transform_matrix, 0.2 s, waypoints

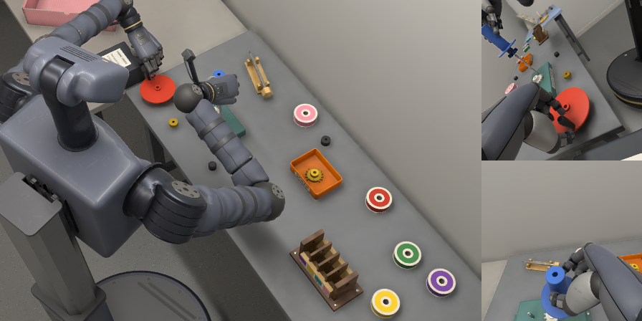R 540 46 229, 42 52 -74, 77 -64 -1, 17, tips 15 24 124, 15 66 125, 6 44 63, -10 42 56, -22 42 51. L 539 331 62, -3 -13 -99, 25 96 -14, 16, tips 15 -25 125, 15 -69 126, 7 -44 74, -10 -40 66, -21 -39 60. Base. Camera -386 -749 1732, 43 33 -84, 62 -79 0
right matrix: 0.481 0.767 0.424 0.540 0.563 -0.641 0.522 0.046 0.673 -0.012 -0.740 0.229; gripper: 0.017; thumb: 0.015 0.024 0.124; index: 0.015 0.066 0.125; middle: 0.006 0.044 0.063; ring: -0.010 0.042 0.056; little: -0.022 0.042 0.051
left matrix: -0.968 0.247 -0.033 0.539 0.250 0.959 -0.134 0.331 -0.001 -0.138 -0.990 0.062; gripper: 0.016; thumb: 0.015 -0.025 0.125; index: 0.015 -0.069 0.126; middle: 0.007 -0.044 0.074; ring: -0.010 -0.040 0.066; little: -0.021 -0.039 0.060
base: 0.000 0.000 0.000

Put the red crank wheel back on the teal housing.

right matrix: 0.471 0.779 0.413 0.541 0.572 -0.627 0.529 0.046 0.671 -0.013 -0.741 0.225; gripper: 0.001; thumb: 0.016 0.040 0.120; index: 0.018 0.051 0.121; middle: 0.006 0.045 0.063; ring: -0.011 0.042 0.056; little: -0.021 0.041 0.051
left matrix: -0.968 0.248 -0.033 0.539 0.250 0.959 -0.134 0.331 -0.001 -0.138 -0.990 0.062; middle: 0.007 -0.044 0.073
